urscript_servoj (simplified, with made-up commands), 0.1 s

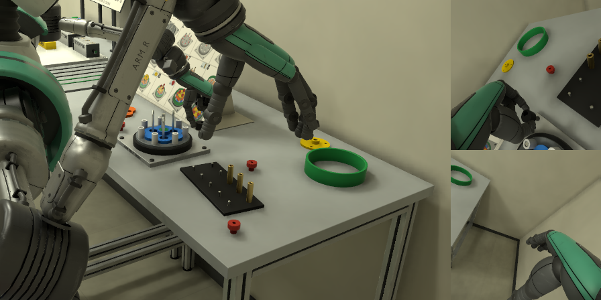R joints 20 81 45 116 92 -111 21, 342 -415 1213, 0 0 -100, 100 0 0, 96, tips 15 -12 123, 21 106 124, 4 106 125, -13 107 122, -28 104 102. L joints 90 79 -85 122 64 -58 40, 492 263 939, 0 0 -100, -98 19 0, 9, tips 15 -31 124, 15 -64 125, 6 -45 64, -10 -42 57, -22 -41 52. Torso joints 236. Base. Camera 88 -1000 1469, 32 85 -41, 94 -32 7
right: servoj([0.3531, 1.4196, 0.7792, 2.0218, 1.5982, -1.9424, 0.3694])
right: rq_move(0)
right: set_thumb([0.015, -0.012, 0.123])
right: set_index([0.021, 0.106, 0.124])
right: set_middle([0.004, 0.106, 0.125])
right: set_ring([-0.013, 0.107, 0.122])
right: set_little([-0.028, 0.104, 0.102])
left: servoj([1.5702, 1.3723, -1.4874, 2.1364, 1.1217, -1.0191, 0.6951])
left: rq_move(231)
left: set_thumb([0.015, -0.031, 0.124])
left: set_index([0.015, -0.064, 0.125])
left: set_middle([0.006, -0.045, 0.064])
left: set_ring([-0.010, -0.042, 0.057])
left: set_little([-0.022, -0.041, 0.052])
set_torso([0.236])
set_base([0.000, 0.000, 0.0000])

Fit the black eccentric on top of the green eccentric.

left: servoj([1.5756, 1.5101, -1.4499, 2.1258, 1.4686, -0.9269, 0.1433])
left: rq_move(255)
left: set_thumb([0.016, -0.045, 0.120])
left: set_index([0.018, -0.050, 0.121])
left: set_ring([-0.010, -0.042, 0.056])
left: set_little([-0.022, -0.042, 0.051])
set_base([0.000, 0.000, 0.0001])
